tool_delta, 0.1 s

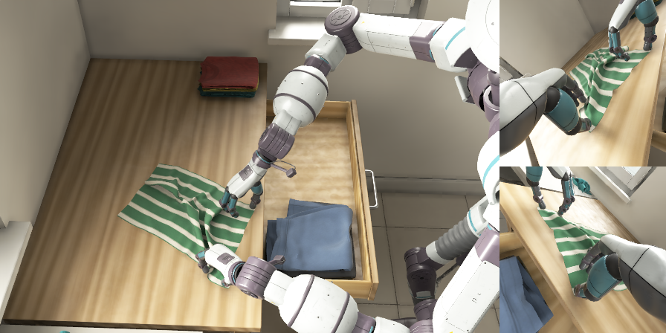R -5 1482 1183, 1 100 1, -90 1 -43, 40, tips 21 28 153, 30 88 155, 6 88 154. L -77 1475 940, -18 97 17, 69 25 -68, 41, tips 21 -28 153, 30 -89 154, 6 -89 155. Base. Camera 1618, 1 74 67, 100 -1 0

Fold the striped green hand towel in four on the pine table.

R500500503500500500501t502499500i500500500m500500500 L506517498500500500504t501504500i500500500m500500500 B500500500
